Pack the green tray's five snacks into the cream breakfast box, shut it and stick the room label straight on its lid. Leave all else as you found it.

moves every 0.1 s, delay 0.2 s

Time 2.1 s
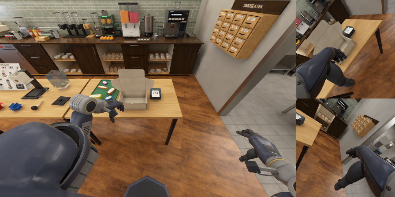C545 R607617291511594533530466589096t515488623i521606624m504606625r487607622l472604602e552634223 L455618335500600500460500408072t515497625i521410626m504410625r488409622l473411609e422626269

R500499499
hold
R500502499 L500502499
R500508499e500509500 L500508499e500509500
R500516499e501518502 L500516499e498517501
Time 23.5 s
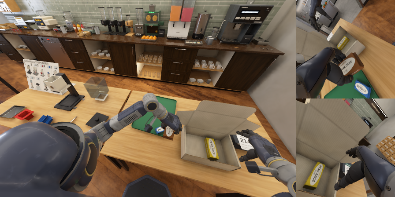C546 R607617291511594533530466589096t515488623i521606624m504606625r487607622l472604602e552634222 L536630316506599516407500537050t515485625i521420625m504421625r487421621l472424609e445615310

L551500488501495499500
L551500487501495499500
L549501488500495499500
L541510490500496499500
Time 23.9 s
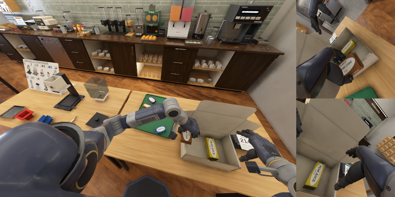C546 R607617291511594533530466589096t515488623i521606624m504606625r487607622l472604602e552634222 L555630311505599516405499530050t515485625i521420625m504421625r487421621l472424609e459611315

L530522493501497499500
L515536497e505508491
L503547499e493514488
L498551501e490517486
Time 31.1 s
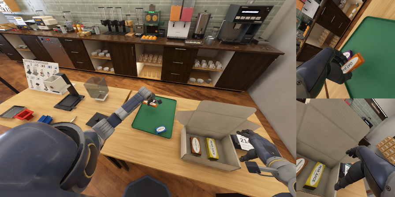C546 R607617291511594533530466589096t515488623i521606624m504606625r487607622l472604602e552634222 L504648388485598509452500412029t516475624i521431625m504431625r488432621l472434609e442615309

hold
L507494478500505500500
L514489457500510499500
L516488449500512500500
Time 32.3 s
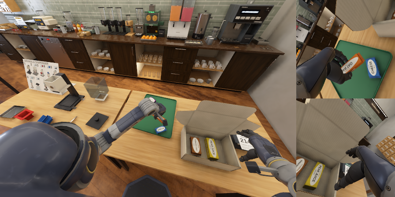C546 R607617291511594533530466589096t515488623i521606624m504606625r487607622l472604602e552634222 L518637344489598514424501436029t516475624i521431625m504431625r488432621l472434609e439624296

L517489453499512500500
L521490457499512500500
L525491461500512500500e515494516
L529493468500513500500e519491521
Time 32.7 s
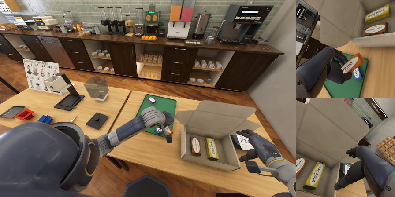C546 R607617291511594533530466589096t515488623i521606624m504606625r487607622l472604602e552634223 L526632323491598515413500451029t516475624i521431625m504431625r488432621l472434609e443625294

L534495474499513500500e524489523
L540497480499513500500e529487524
L545498486500514499500e532484523
L548499490500514499500e533483520
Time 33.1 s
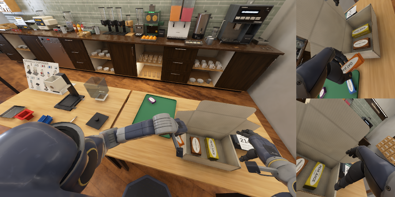C546 R607617291511594533530466589096t515488623i521606624m504606625r487607622l472604602e552634223 L540630310494598516405499469029t516475624i521431625m504431625r488432621l472434609e452622302

L550500492500514499500e535481516
L551500493500514499500e535480513
L550500494500514499500e536480510
L550501494500514499500e536480506
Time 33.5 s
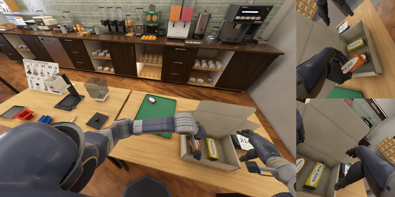C546 R607617291511594533530466589096t515488623i521606624m504606625r487607622l472604602e552634223 L562630305497598517400499490029t516475624i521431625m504431625r488432621l472434609e467614311

L550501495500514499500
L550501495500514498500
L547504495500513498500t499480494i499510498
L533517497500509499500
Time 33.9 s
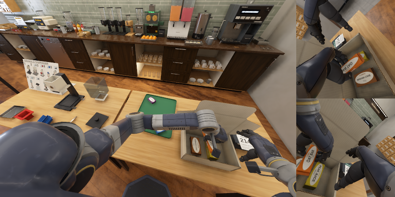C546 R607617291511594533530466589096t515488623i521606624m504606625r487607622l472604602e552634223 L585630302501599517401499512029t516475624i521431625m504431625r488432621l472434609e484604314

L518531499500505499500
L506542500500503499500
L500545501
L498535502e495510495
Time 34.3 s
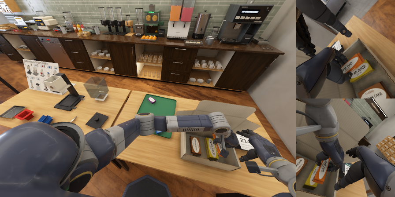C546 R606617291511594533530466589096t515488623i521606624m504606625r487607622l472604602e551634223 L598640300503599516403499524029t516475624i521431625m504431625r488432621l472434609e495600310

L498520501e496505498
L498508501e498502499
R499499499
hold
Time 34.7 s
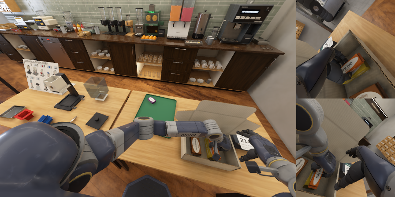C546 R606617291511594533530466589096t515488623i521606624m504606625r487607622l472604602e552634223 L598653301504599516403500525029t516475624i521431625m504431625r488432621l472434609e494604307

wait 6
Lt499490498i500506499m500503499r500501500
L498498499t501500500i500501500m500501500r500501500
Lt500501500i500498500m500498500r500498500l500498500
Lt500502500i500497500m500497500r500497500l500497500
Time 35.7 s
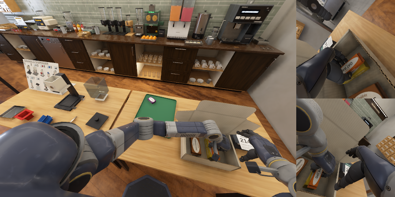C546 R607617291511594533530466589096t515488623i521606624m504606625r487607622l472604602e552634223 L598653301504599516403500524029t516475624i521431625m504431625r488432622l472434609e494604307

Lt499503500i500496500m500496500r500495500l500495500
L499498500t499508500i500493500m500492500r500491500l500488500
L499497500t499515500i500485500m500485500r500484500l499480500
L499495500t500521500i500480500m500481500r500480500l499477497
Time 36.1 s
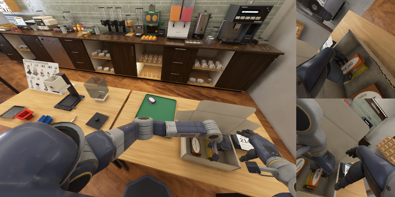C546 R607617291511594533530466589096t515488623i521606624m504606625r487607622l472604602e552634223 L598653301504599516403500524037t516479624i521427625m504427626r488428622l472430609e494604307

L499485499t500516500m500485500r500484500l501485497
L498472499
L496462501
L491459502500499500500
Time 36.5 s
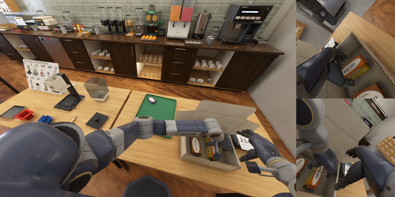C546 R607617291511594533530466589096t515488623i521606624m504606625r487607622l472604602e551634223 L598646301504599517403500524078t515500624i521406626m504407626r488406622l472406607e494603309

L477470505500496500500l500499500
L462485508500494500500e471509512
L452495510500493500500e461516510
L448498511500493500500
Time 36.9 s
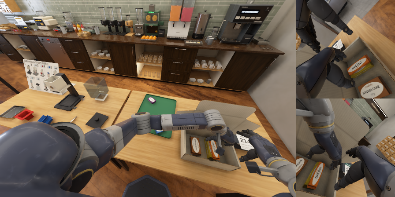C545 R606617291510594533530466589096t515488623i521606624m504606625r487607622l472604602e551634223 L591634303504599517402500521080t515501624i521406626m504406626r488405622l472404607e491601312

L448500511500493501500
L448500511500492501500
L448500511500492501500
L448500511500492501500e458516488
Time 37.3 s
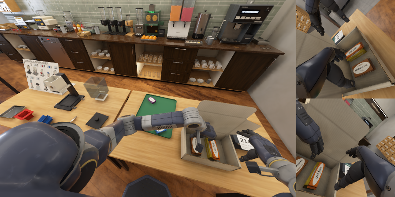C546 R607617291511594533530466589096t515488623i521606624m504606625r487607622l472604602e552634223 L569633308502598517400501510080t515501624i521406626m504406626r488405622l473405607e473609314

L447500511500493501500
L447500512500493501500
L448500511499492501500
L449500511499492501500
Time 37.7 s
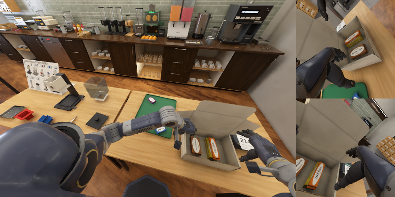C546 R607617291511594533530466589096t515488623i521606624m504606625r487607622l472604602e552634223 L543633314500598518400501496080t515501624i521406626m504406626r488405622l473405607e450620305

L452500514500493501500
L456501517500493501500e477508473
L462503522500492501500e482503481
L469504528500492501500
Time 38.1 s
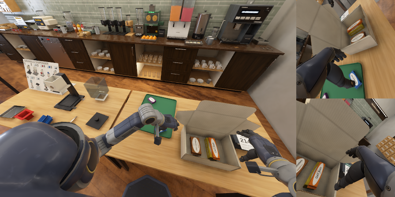C545 R607617291511594533530466589096t515488623i521606624m504606625r487607622l472604602e552634223 L525632320499598517401501486080t515501624i521406626m504406626r488405622l473405607e440625294

L477505535500492501500
L484506540500492501500
L490508545500493501500
L495509548500493500500
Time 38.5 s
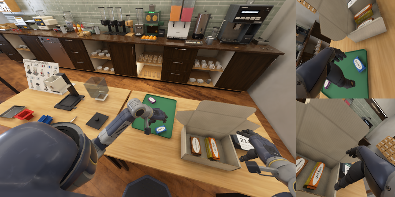C545 R607617291511594533530466589096t515488623i521606624m504606625r487607622l472604602e552634223 L512634334496599517404500474080t515501624i521406626m504406626r488405622l473405607e434626288

L498508550500492500500
L499508551501492500500
L499509551501492499500e503485525
L499509551501492499500
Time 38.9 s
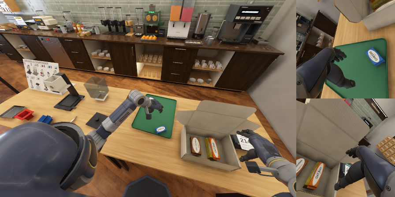C546 R607617291511594533530466589096t515488623i521606624m504606625r487607622l472604602e552634223 L510638356493599515407499463080t515501624i521406626m504406626r488405622l473405607e433621297

L498508551501492500500
L498508551501492500500
L499509551501492500500
L499509550501492500500
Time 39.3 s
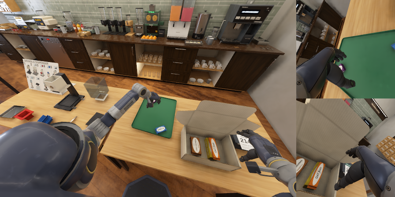C546 R607617291511594533530466589096t515488623i521606624m504606625r487607622l472604602e552634222 L510643382491599514413499451080t515501624i521406626m504406626r488405622l473406607e438612311

L499509549501492500500
L499512546502493499500
L499522531502495499500e518487513
L499529515501497500500
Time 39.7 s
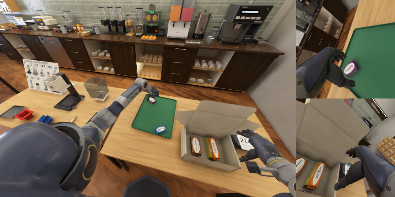C546 R607617290511594533530466589096t515488623i521606624m504606625r487607622l472604602e552634222 L510647401490599513419499442080t515501624i521406626m504406626r488405622l473406607e444605319

L499520505
hold
L499500498
hold
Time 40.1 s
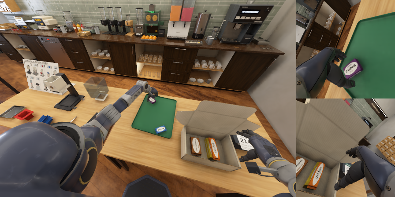C546 R607617290511594533530466589096t515488623i521606624m504606625r487607622l472604602e552634222 L509656408489599513421500439080t515501624i521406626m504406626r488405622l473406607e450602322

L499502499t500496500i500504500m500504500r500504500l500504502
L500513500t500488500i500511500m500511500r500511500l500512502
L500522499500499500500t500488500i500511500m500512500r500511500
L500516498t500489500i500511500m500512500r500512500l500512500
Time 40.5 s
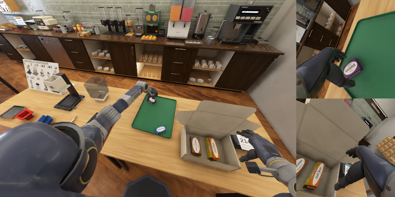C546 R607617290511594533530466589096t515488623i521606624m504606625r487607622l472604602e552634222 L509657408490599514421500439075t515499624i521408626m504408626r488408622l473408608e450602322

Lt500490500i500511500m500512500r500512500l500505500
Lt500490500i500510500m500506500r500506500l500504500
Lt500497500i500505500m500505500r500505500l500504500
L499500499m500502499r500506500l500507500
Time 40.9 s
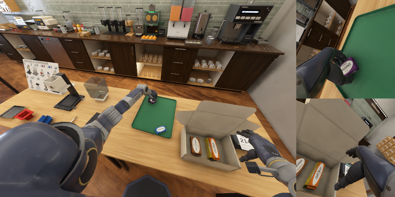C546 R607617290511594533530466589096t515488623i521606624m504606625r487607622l472604602e552634222 L509663408489599513422500438046t515484625i521423626m504424626r488424622l473422609e452604321

Lt501491499i500506499m500505499
Lt501481496i500510498m500505498r500503499
L500498499t501478495i500510498m500505498r500503499
L500491499t501477495i500512498m500508498l500502500
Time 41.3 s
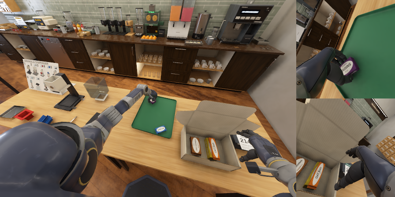C546 R607617290511594533530466589096t515488623i521606624m504606625r487607622l472604602e552634222 L509663408489599513421500438042t516483625i521426625m504426625r488428622l473428609e452604322

L500481499
L500467499t500479495l500502500
L500459499
L499471499
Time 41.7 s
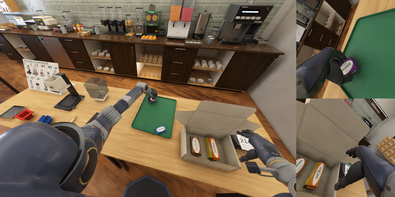C546 R607617290511594533530466589096t515488623i521606624m504606625r487607622l472604602e552634222 L509657408489599513422500438040t516482624i521426626m504427625r487427622l472430609e451603322

Lt500480496m500507499
L500499499t499481496i499511498
hold
Lt499482496i500510498
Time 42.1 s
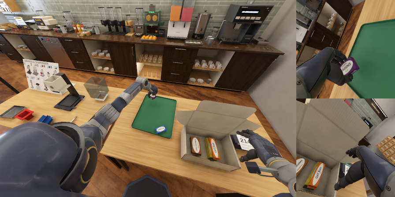C546 R607617290511594533530466589096t515488623i521606624m504606625r487607622l472604602e552634222 L509648408489599513422500438041t516482624i521426626m504427626r487427622l472431609e449601323

Lt499483497i500509498m501506498r500502499
L501498498t499484497
hold
hold
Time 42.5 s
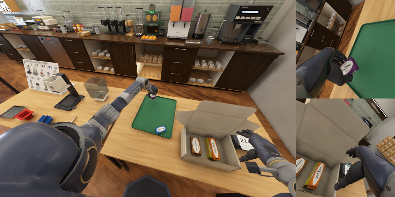C546 R607617290511594533530466589096t515488623i521606624m504606625r487607622l472604602e552634222 L509648408489599513422500438041t515483624i521426625m504427626r487427621l472431609e449601323

Lt500481497
Lt500480496i500510498
hold
L500497486500501500500
L501492465500505500500t500481496e480515486
L501489451500507500500r501502500e475520480
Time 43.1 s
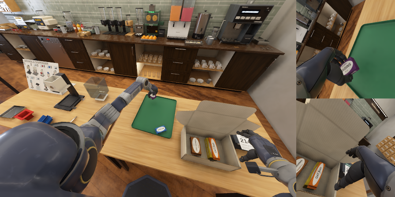C546 R607617290511594533530466589096t515488623i521606624m504606625r487607622l472604602e552634222 L509648407489599513421500438041t515483624i521427625m504427625r487427621l472431609e449601323

L500488447500508500500e479520478
L501489447500508500500e483518477
L502489447499508500500
L501489447499508500500
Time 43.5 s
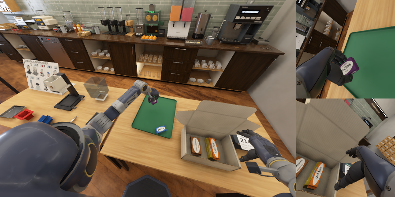C546 R607617290511594533530466589096t515488623i521606624m504606625r487607622l472604602e552634222 L510643387491598515415501447041t515483624i521427625m504427625r488427622l472431609e440609315

L501489447499508500500
L501488447499508501500
L501488447499508501500e494511480
L501489447499508500500e495511480
